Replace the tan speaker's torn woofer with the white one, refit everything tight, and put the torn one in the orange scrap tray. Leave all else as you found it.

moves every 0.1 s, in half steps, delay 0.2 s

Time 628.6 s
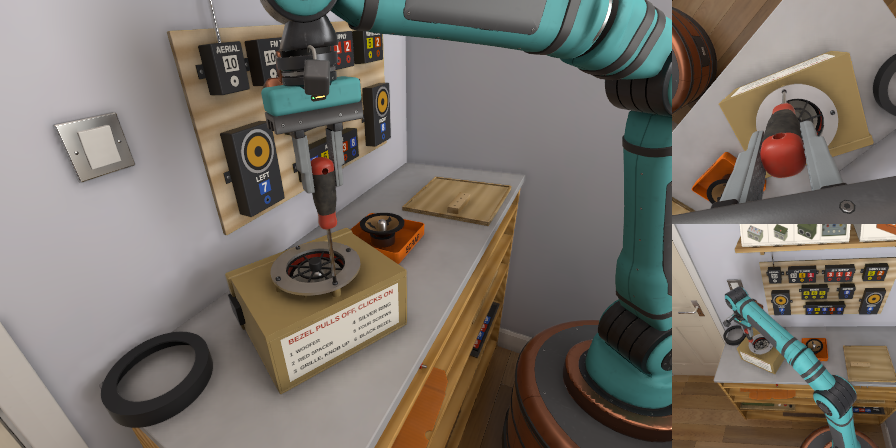C527 R491545362500600499408500462030

R506472502
R514464514502502501500
R528468533504506501500
R550480558507512503500
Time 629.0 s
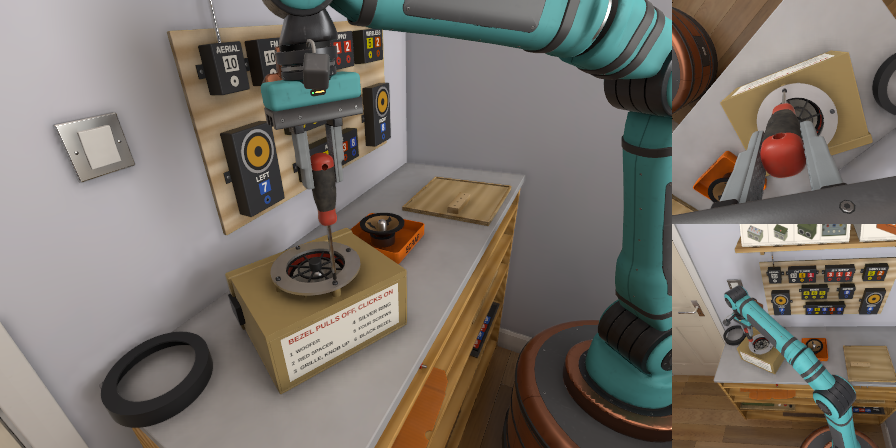C527 R491543362500600500408500462030

R568494583509516504500
R585504602511520504500
R592512611514524503500
R595516615514526503500
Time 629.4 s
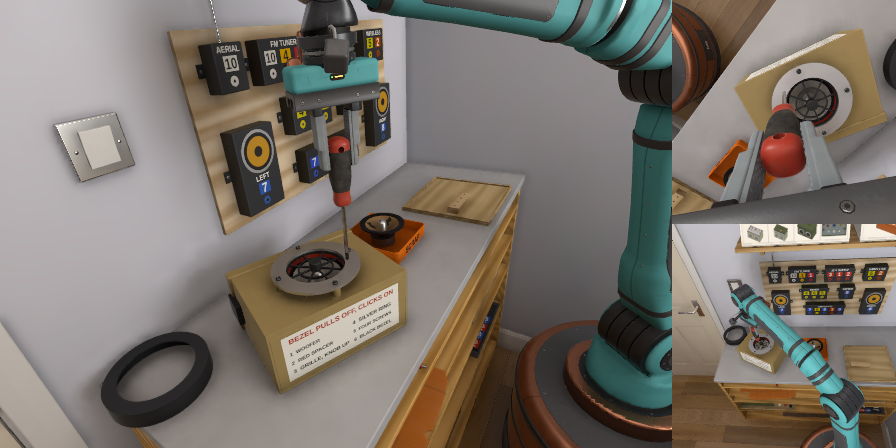C527 R499541372499600503405500468030

R597520615514526503500
R596522617514524503500
R596526617516524502500
R597528615516524502500
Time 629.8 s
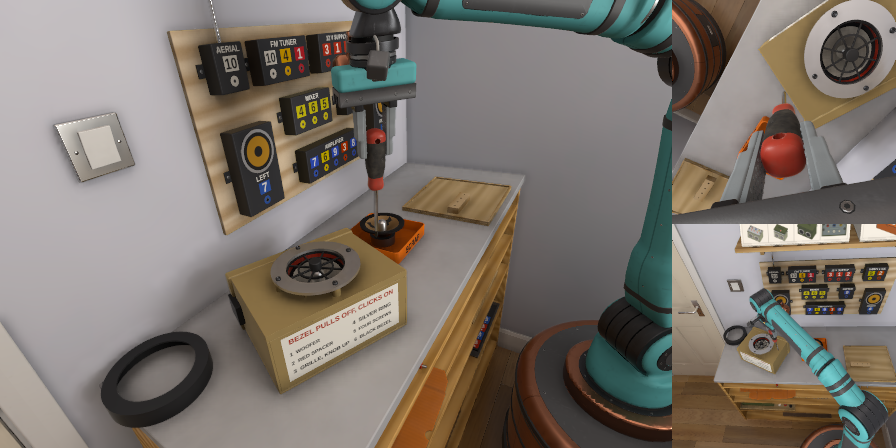C527 R515544392498599511402500483030

R597532615515524500500
R597532615515526500500
R597532615515526500500
R597532615515526500500
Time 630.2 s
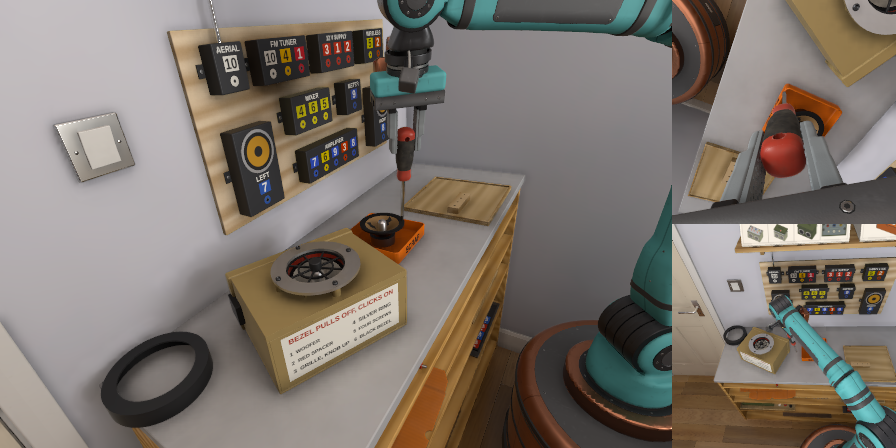C527 R528549408499598518400500494030

R598532616515524500500
R598532616515524500500
R597532615516524498500
R597532613514524497500
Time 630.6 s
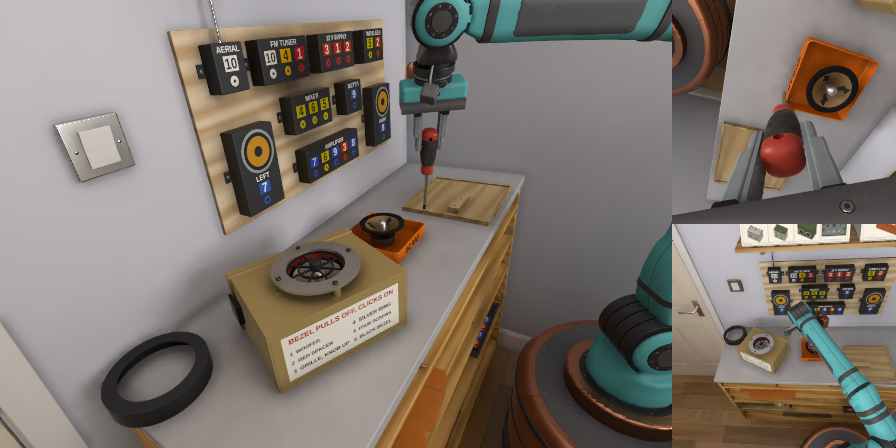C527 R543555426502597525400500508030

R597534613514524497500
R597532613514526497500
R597532613515526495500
R597532613515526495500
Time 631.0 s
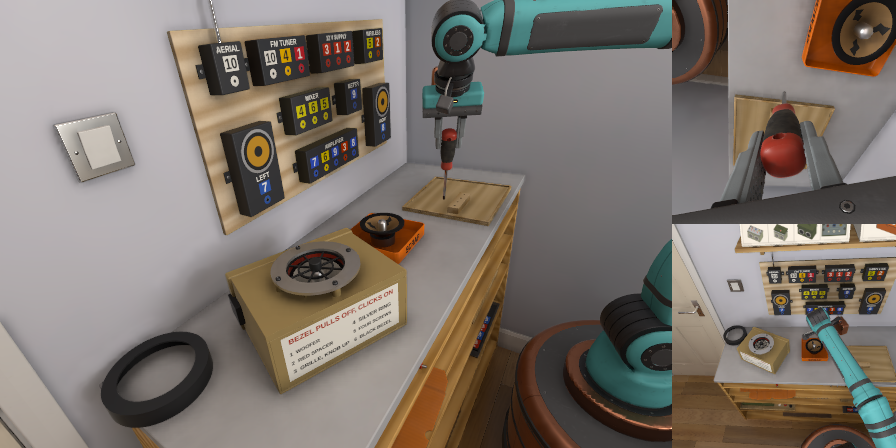C527 R558560445507595532402500521030

R597532613515524495500
R598532612515524495500
R597532613516524493500
R597532613514526492500
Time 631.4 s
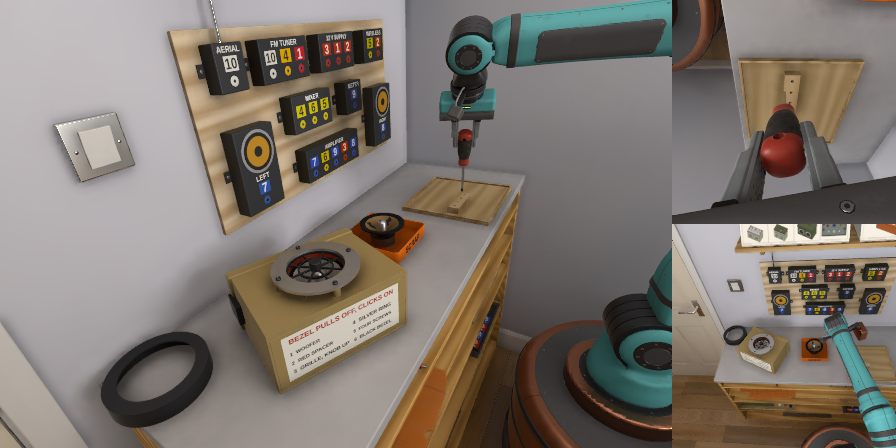C527 R573566463514592537406500535030

R597532613514526492500
R599532610514524492500
R594534606514522492500
R579542589511520494500
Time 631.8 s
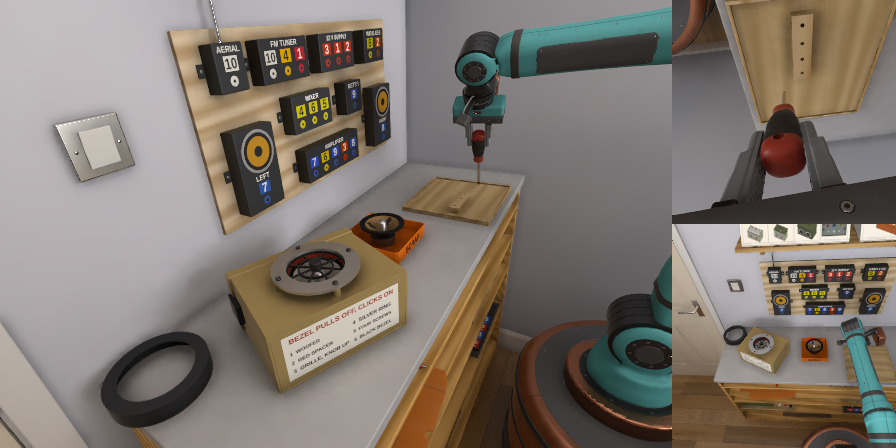C527 R590572483523588541413500549030

R561550569509516495500
R539554543506510496500
R523550524
R511536511
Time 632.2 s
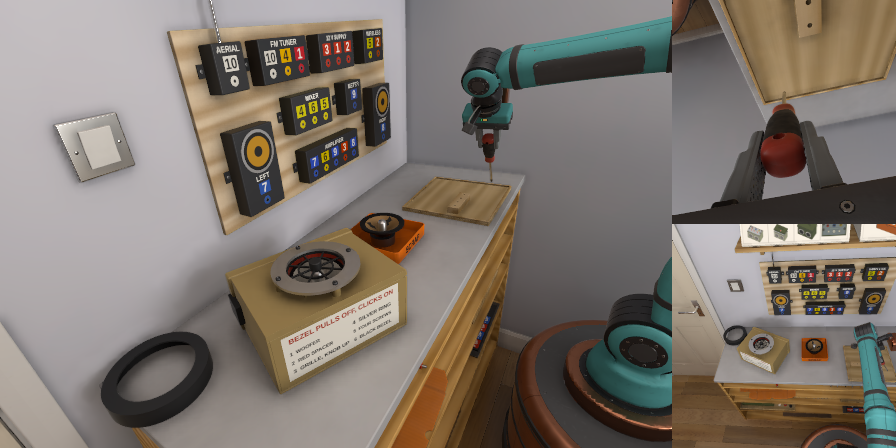C527 R600579494529586542417500556030

hold
hold
hold
hold
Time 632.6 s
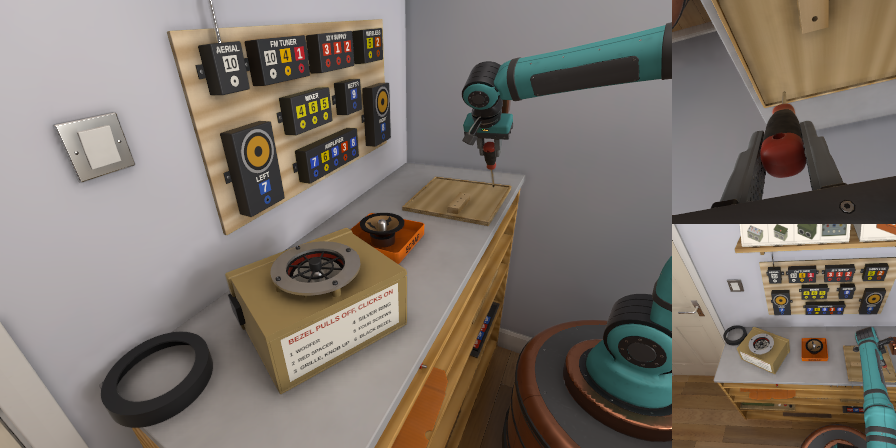C527 R602585497531585543418500557030

hold
hold
R501498498
R499498497
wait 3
R492508486500500500507
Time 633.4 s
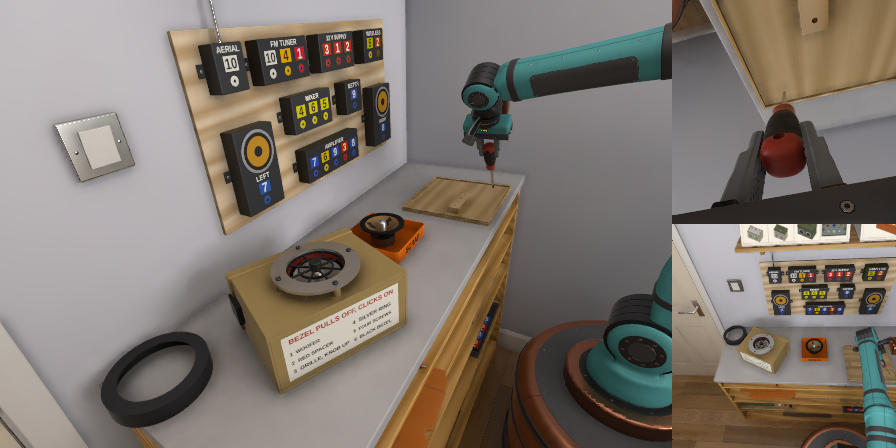C527 R601585497531585543418500557030

R485522473
R474540457
R467554448496500499500
R464570445493500497500
R465580447491500496507
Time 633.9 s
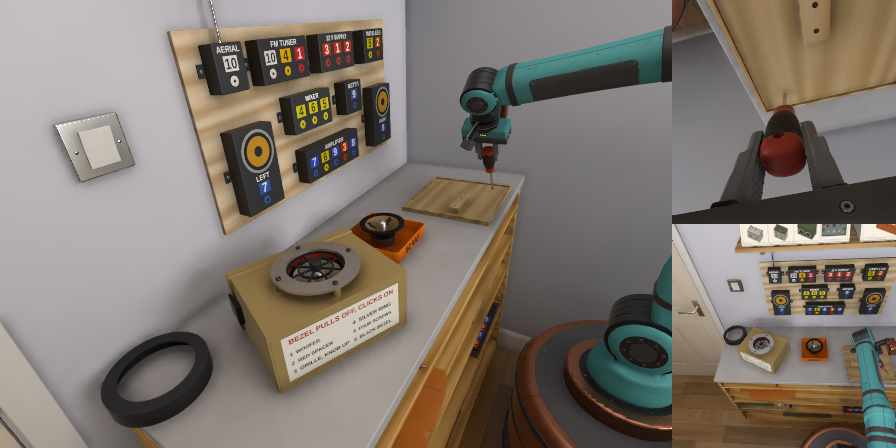C527 R599587494531584545418500558031

R469586453491500496500
R475588460493500497500
R481586467494500498500
R484582474494500498500
